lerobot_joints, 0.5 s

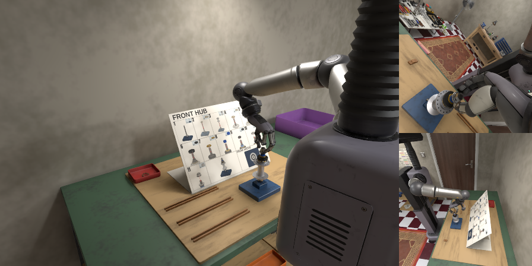R joints 129 57 31 83 -54 -105 -162, 394 -359 185, -1 1 -100, -99 13 1, 24, tips 12 21 104, 20 58 105, 6 58 105, -8 34 55. Torso joints 843. Base. Camera -14 341 549, 67 -65 -37, -70 -72 -1
{"j1.pos": 129.1, "j2.pos": 56.7, "j3.pos": 31.0, "j4.pos": 82.7, "j5.pos": -53.7, "j6.pos": -105.3, "j7.pos": -162.4, "grip.pos": 30, "thumb_x.pos": 12.2, "thumb_y.pos": 21.1, "thumb_z.pos": 104.2, "index_x.pos": 19.9, "index_y.pos": 57.7, "index_z.pos": 105.3, "middle_x.pos": 5.5, "middle_y.pos": 57.6, "middle_z.pos": 105.3, "ring_x.pos": -8.3, "ring_y.pos": 33.8, "ring_z.pos": 55.2, "t1.pos": 843.2, "forward.pos": 0.0, "left.pos": 0.0, "turn_left.pos": 0.0}

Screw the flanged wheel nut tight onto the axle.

{"j1.pos": 129.2, "j2.pos": 56.8, "j3.pos": 31.0, "j4.pos": 82.7, "j5.pos": -53.7, "j6.pos": -105.3, "j7.pos": -162.3, "grip.pos": 12, "thumb_x.pos": 12.3, "thumb_y.pos": 27.5, "thumb_z.pos": 104.2, "index_x.pos": 19.9, "index_y.pos": 49.1, "index_z.pos": 105.4, "middle_x.pos": 5.5, "middle_y.pos": 49.0, "middle_z.pos": 105.4, "ring_x.pos": -8.3, "ring_y.pos": 33.8, "ring_z.pos": 54.9, "t1.pos": 843.2, "forward.pos": -0.1, "left.pos": 0.1, "turn_left.pos": 0.0}
